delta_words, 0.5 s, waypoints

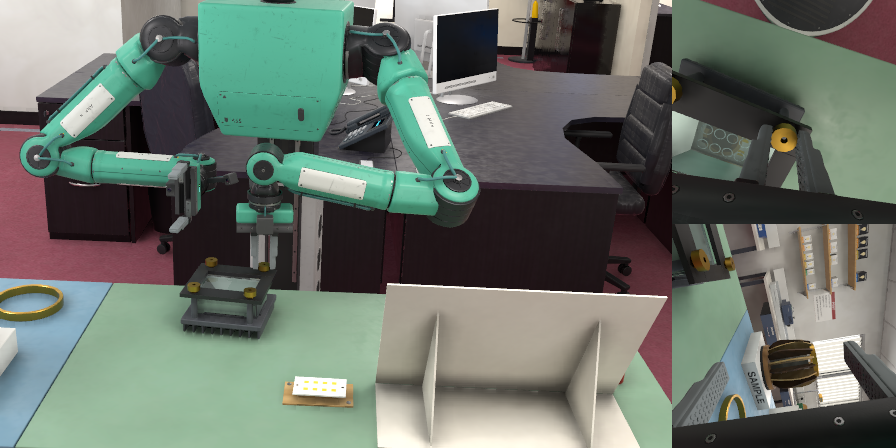R -320 625 1741, -13 0 -99, 0 -100 0, 110. L -118 700 1611, 0 100 0, 100 0 10, 23. Base. Camera 805, 1 35 93, 100 -4 0

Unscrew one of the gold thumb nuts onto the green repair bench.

R right 0 L left 1 down 2 away 1 tipaway 1 ccw 61 close 23 B500500500
